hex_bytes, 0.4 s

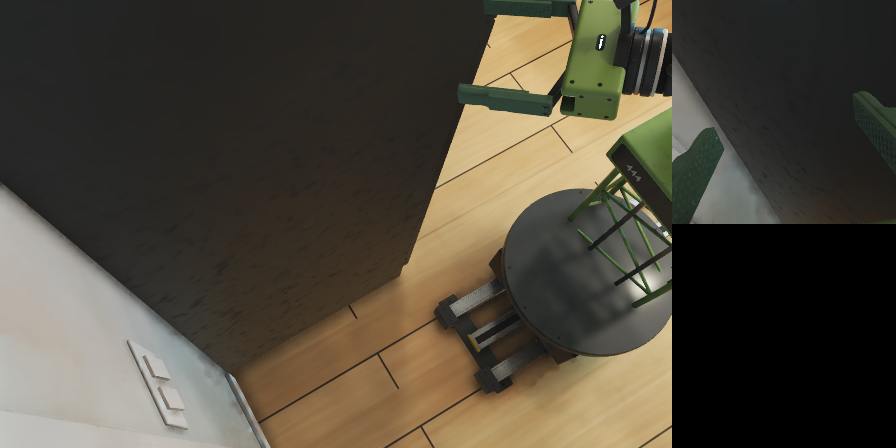R 154 572 406, -91 28 30, 30 -2 95, 104. Camera 2031, 0 94 35, 100 0 0

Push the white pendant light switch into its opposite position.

79876088084D7CB7D86A1
